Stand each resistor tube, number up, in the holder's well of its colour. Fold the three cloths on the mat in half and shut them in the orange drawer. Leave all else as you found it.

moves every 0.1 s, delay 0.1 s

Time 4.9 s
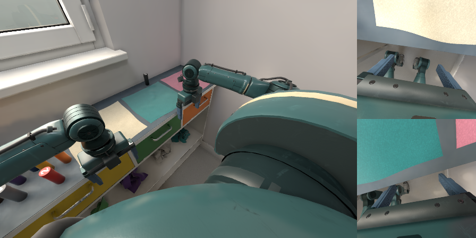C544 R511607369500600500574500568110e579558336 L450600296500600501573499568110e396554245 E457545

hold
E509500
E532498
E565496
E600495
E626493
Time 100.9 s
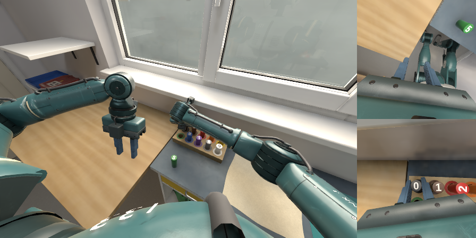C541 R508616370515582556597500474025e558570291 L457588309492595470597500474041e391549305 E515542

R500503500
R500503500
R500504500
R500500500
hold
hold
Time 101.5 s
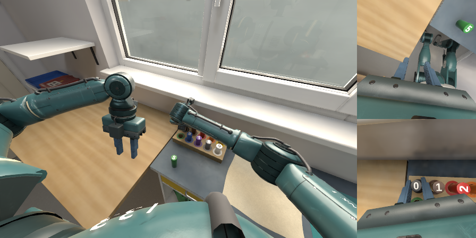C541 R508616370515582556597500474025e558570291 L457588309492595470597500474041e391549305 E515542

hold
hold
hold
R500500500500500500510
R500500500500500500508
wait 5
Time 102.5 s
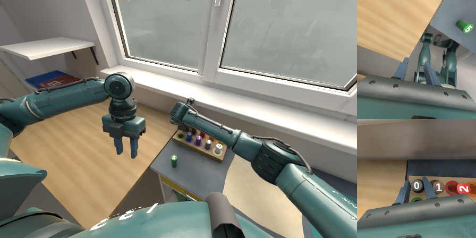C541 R508616370515582556597500474033e558570291 L457588309492595470597500474041e391549305 E515542

hold
R499494499
R499486498
R498473497
R500464494
R507463486
R516471477
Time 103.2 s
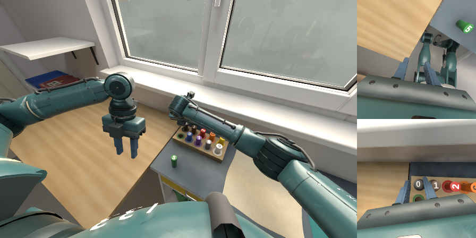C541 R508606368515582556597500474033e559567292 L457588309492595470597500474041e391549305 E515542

R525482471e536500495
R530491468
R532496466
R532498465
R533498465
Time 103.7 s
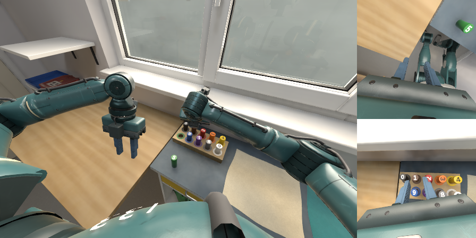C541 R520597353515582556597500474033e577568289 L457588309492595470597500474041e391549305 E515542

R533498466
R533499467e536503479
R533501469e535501477
R527504477500505503500
R520507486500510508500
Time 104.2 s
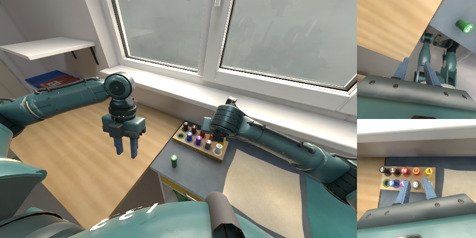C541 R537596336514582556597500474033e596570278 L457588309492595470597500474041e391549305 E515542

R514508492500513510500
R512508495500514511503
R512509496500514511500
R512510497500514511500
R512510498500513511500
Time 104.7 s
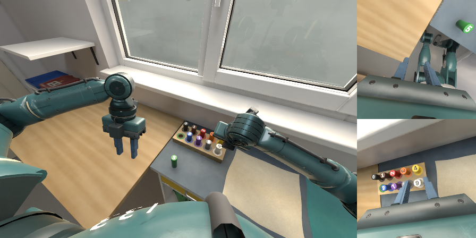C541 R545600331512584553587517454036e602576269 L457588309492595470597500474041e391549305 E515542

R512509498500513511500
R512509498500514511500 L504502501502501499500
R512510498500514511500e507506486 L508504503504502498500
R512510497500514511500 L515507506507503497500
R512510497500513511503 L522510508510504496500
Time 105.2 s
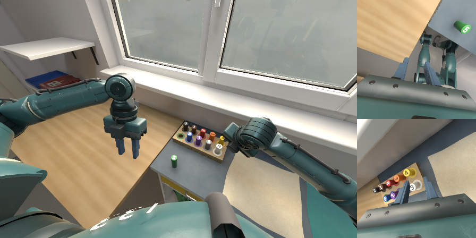C541 R551605330508586550568532434036e606581261 L459589309493596473596499473041e392549305 E515542

R512510498501513511500 L526512510512505495500
R512510498501514511500 L527513510513505495500
R512509498500514511500 L528512510513505494500
R512509498500513511500 L528512510513505494500
R512509498500513511500 L527512511513505494500
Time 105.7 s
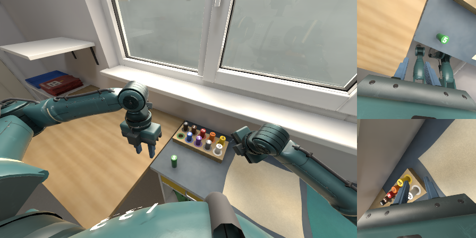C541 R558610329503587549542544421039e608585253 L472595314500600493593498464041e399553311 E515542

R512510498500514510500 L527512511513505494500
R511509498500514510500 L528511511513505494500
R511508498501513510500 L528511510513505494500
R509506498501509508500 L527510509513505495500
R505504499500505505500 L526510508513505495500
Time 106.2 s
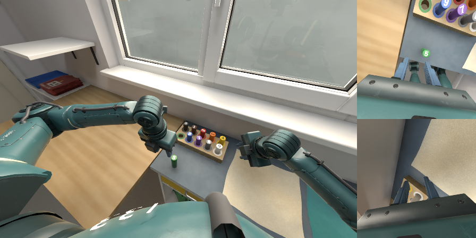C541 R564614328498587550512549414039e610588244 L487601320510598516589498455041e407559315 E515542

R502502500500503502500 L519507507509504496500
L512505505506503497500
L505502502
hold
hold
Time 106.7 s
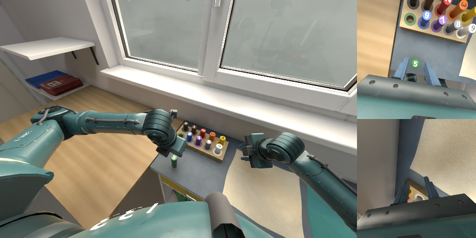C541 R565615328497587550505550414039e610589242 L495604323517594529586500450041e412562316 E515542

hold
L500504500
L500509500
L500516500
L500522500
L500526500e498508496
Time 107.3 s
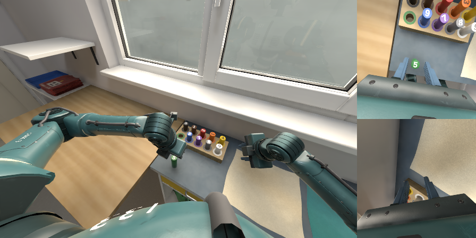C541 R565615328497587550505550414039e610588242 L495608323517594529586500450041e412564315 E515542

L500526500
L500520500
L500512500
L500505500
hold
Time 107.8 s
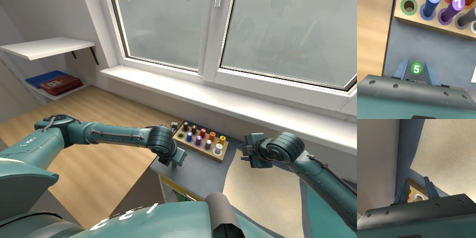C541 R565615328497587550505550414039e610588242 L495619323517594529586500450041e412568313 E515542

hold
hold
L500500500500500500495
hold
L500500500500500500495
L500500500500500500495
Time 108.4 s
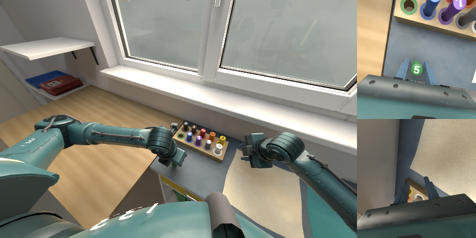C541 R565615328497587550505550414039e610588242 L495619323517594530586500450036e411568313 E515542

L500500500500500500495
L500500500500500500495
L500500500500500500495
L500500500500500500495
hold
L500500500500500500495
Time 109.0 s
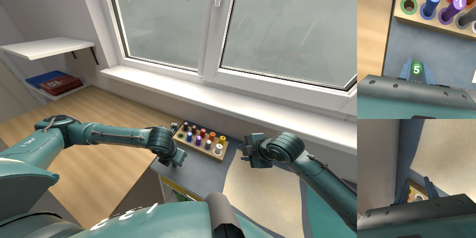C541 R565615328497587550505550414039e610588242 L495619323517594530586500450024e411568313 E515542

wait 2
L500495500
L500488500
L500476500
L500466500
L500460500
L501460502
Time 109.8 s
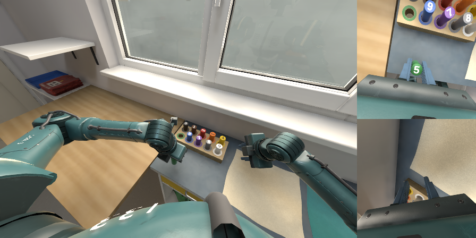C541 R565615328497587550505550414039e610588242 L495610323517594530586500450024e412565315 E515542

L502464509e505480509
Re502497501 L504470518
L506482529
L508494537
L509500541
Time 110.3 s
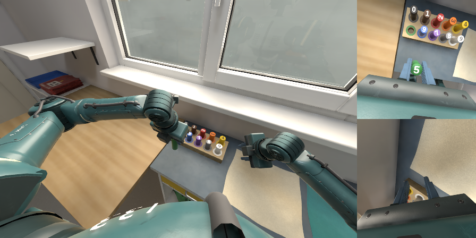C541 R565615328497586550505550414039e611588243 L497593330517594529586500450024e414556319 E515542

L508500541
L508500541
L508502540
L508510535
L506520527
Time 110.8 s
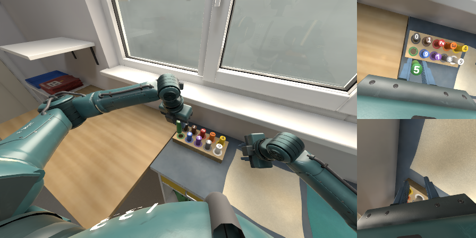C541 R565615328497587550505550414039e611588242 L501594351517594529586500450024e419555321 E515542

L503531515
L501535505e500512497
L500528500
L500518500
L500508500
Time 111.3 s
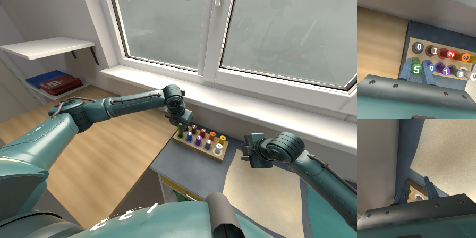C541 R565615327497587550505550414039e611588242 L503607359517594530586500450024e422560321 E515542

hold
hold
L500501499
L499503500
L499505500
L499506500
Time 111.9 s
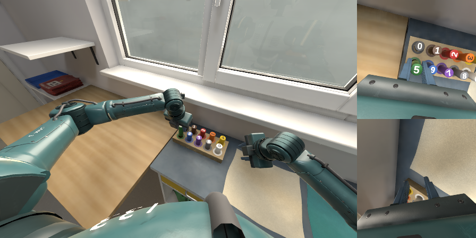C541 R565615328497587550505550414039e611588243 L503610359517594530586500450024e422561320 E515542

L500506500
L500506500
L500506500
L500506500
L500505500
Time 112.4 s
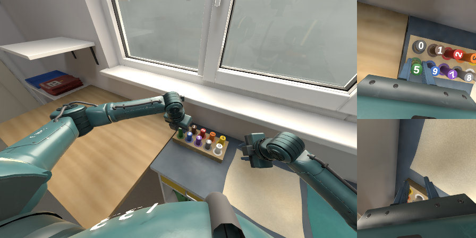C541 R565615328497587550505550414039e611588243 L502613359517594530586500450024e422562320 E515542

L500505500
L500505500
L500505500
L500504500
L500504500
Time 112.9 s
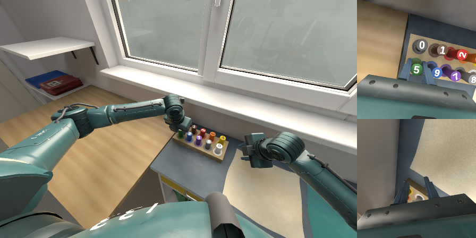C541 R565615328497587550505550414039e611588243 L502616359517594530586500450024e422564319 E515542

L501504499
L501504499
L500504500
L500500500
hold
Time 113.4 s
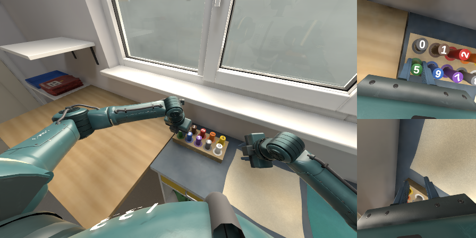C541 R565615328497586550505550414039e611588243 L503617359517594530586501450024e422564319 E515542

hold
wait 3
L500500500500500500510
hold
hold
hold
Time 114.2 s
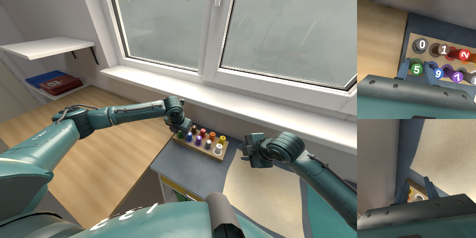C541 R565615328497587550505550414039e611588243 L502617359517594530586500450034e422564319 E515542

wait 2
L500495500
L500487500
L500475500
L498466499
L495465496500502501500
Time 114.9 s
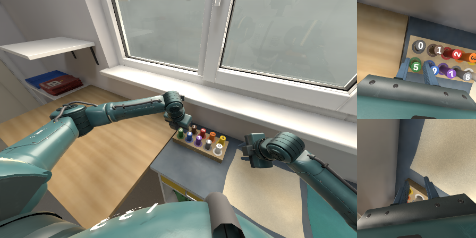C541 R565615328497587550505550414039e611588243 L502610358517594530586500450034e422562320 E515542

L491470494500504502500
L488482491500509504500
L486493490500512506503
L484500489500514507500
L483502488500515507500
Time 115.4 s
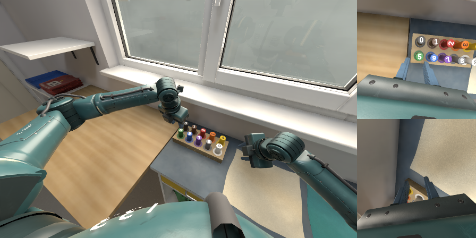C541 R565615328497587550505550414039e611588243 L497599354515595528578506438037e418556320 E515542

L482503488501515507500
L482503488501515507500
L482503487500514508500
L482503487500514508500e487493495
L482503488500515507500e485492494
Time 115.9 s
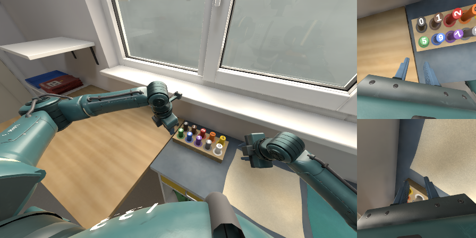C541 R565615328497587550505550414039e611588243 L488601348509596526558516420037e410555317 E515542

L482503488500515507500
L482503488500514507500
L482503488500514507500
L481502488501515507500
L481502488501515507503
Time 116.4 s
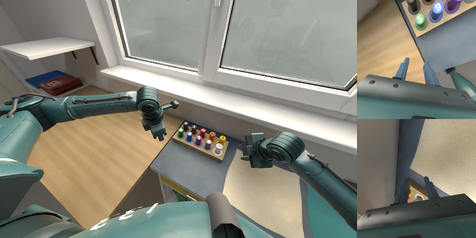C541 R565615327497587550505550414039e611588243 L478602341504597525532523408037e403552314 E515542

L482503488500514507500
L484503489500513507500
L488502492500510505500
L492501495500506503500
hold
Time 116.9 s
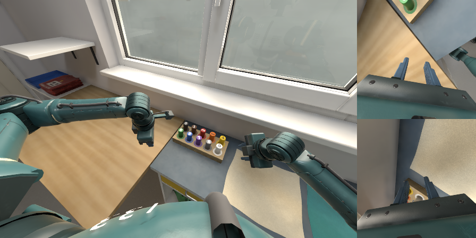C541 R565615328497587550505550414039e611588243 L470603336499597526508526404040e397550310 E515542

hold
L500500500500500500500
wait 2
R500496500e500496500 L500496500e500495500
R500489500e500489500 L500489500e500488500
R500481500e500482500 L500481500e500481500
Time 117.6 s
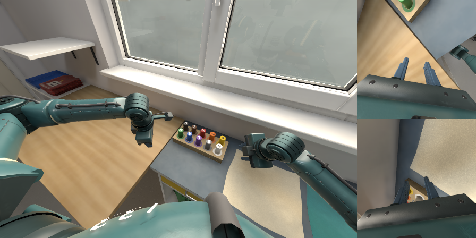C541 R565615327497587550505550414039e611588242 L469603336498597526507526404040e396550309 E515542

R500475500e500478501 L500476500e500478500
R500472500e500476502 L500473500e500476500
R500474500e500477501 L500474500e500476500
R500477500e500477501 L500476500e500477500
R500479500e500478500 L500479500e500478500
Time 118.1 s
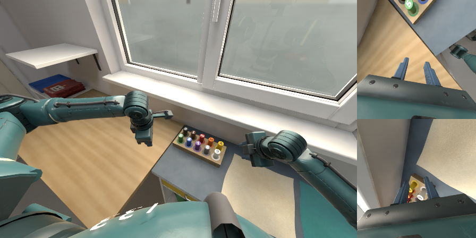C541 R565613328497586550505550414039e611587243 L470602336499597526507526404040e396549309 E515542

R500480500e500478500 L500480500e500478500
R500480500e500479500 L500479500e500479500
R500480500e500479500 L500479500e500480500
R500481500e500480499 L500482500e500480500
R500487500e500482498 L500488500e500483500
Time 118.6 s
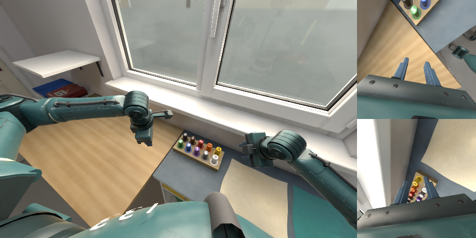C541 R565614327497587550505550414039e611587243 L470602336498597526507526404040e396549309 E515542

Re500490498 L500494500
L500499500
R500500500
hold
hold
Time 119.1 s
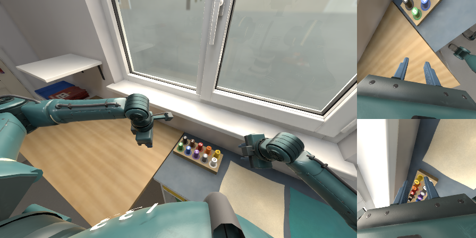C541 R565615327497587550505550414039e611588242 L469604336498597526507526404040e396550309 E515542

Re497503499
Re488514497
Re477525495
Re470530494
Re466529494
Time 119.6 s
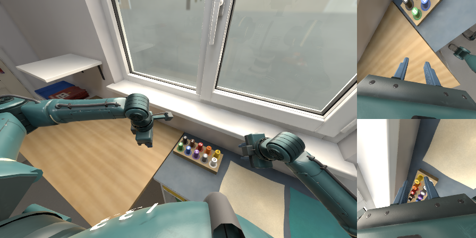C541 R565615328497587550505550414039e606593241 L469604336498597526507526404040e396550309 E515542

Re463527495
Re461525497
R501501500e459522498
Re457519499
Re456516501
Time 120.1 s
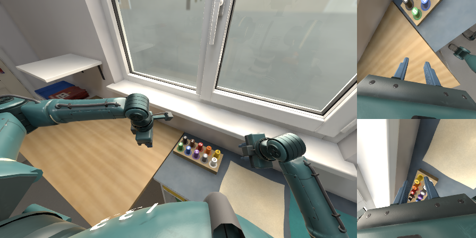C541 R565615328497586550506550414039e587607239 L469604336498597526507526404040e396550309 E515542

R500500499e459512502
Re474506502
hold
hold
hold
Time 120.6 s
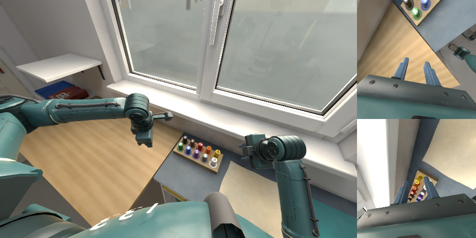C541 R565615327497586550506550414039e571612239 L469603336498597526507526404040e397550309 E515542

B500499499
B500496496
B499492493
B498488489
B498484486
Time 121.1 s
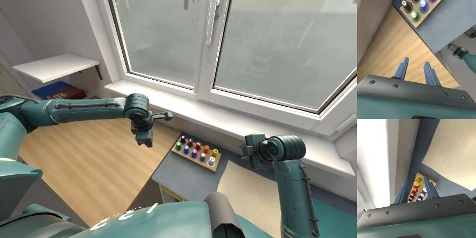C541 R565615327497586550506550414039e570612240 L470604336498597526507526404040e396550309 E515542

B498481483
B498478480
B497475477
B496472474
B496470472
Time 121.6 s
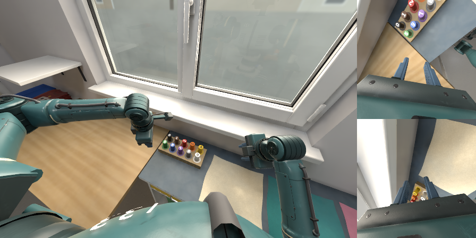C541 R565615327497586550506550414039e570612241 L470604336498597526507526404040e394550309 E515542

B496468470
B496465469
B495463467
B495462465
B495461464
